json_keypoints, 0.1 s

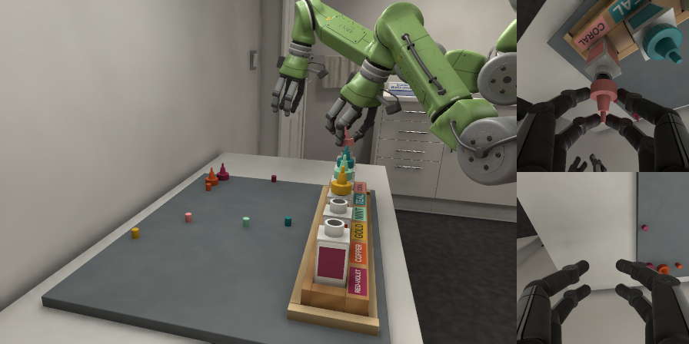R 590 -396 206, 23 -8 -97, 16 99 -4, 33, tips 18 -24 146, 18 24 146, -18 24 147, -18 -25 147. L 420 -211 178, 35 -28 -90, 63 78 0, 29, tips 18 23 146, 18 -22 146, -18 -9 142, -18 10 142. Base. Camera 403 651 355, 23 -92 -31, -97 -25 2
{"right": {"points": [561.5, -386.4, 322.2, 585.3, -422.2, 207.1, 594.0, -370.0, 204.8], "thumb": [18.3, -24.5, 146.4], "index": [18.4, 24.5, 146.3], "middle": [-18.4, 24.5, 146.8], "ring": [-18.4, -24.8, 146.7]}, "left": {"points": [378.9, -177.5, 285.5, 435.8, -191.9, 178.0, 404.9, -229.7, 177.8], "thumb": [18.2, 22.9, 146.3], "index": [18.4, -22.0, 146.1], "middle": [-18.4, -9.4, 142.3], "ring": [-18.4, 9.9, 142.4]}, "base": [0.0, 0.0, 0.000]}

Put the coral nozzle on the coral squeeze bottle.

{"right": {"points": [561.8, -386.4, 322.2, 585.5, -422.1, 207.0, 594.2, -370.0, 204.8], "thumb": [18.2, -24.8, 146.3], "index": [18.4, 24.9, 146.6], "middle": [-18.4, 24.9, 146.9], "ring": [-18.4, -25.2, 146.9]}, "left": {"points": [379.5, -177.1, 281.5, 431.2, -197.4, 173.9, 409.8, -223.7, 173.8], "thumb": [18.2, 14.0, 143.8], "index": [18.4, -8.5, 142.1], "middle": [-18.4, -9.3, 142.3], "ring": [-18.4, 9.5, 142.2]}, "base": [0.1, 0.0, 0.000]}
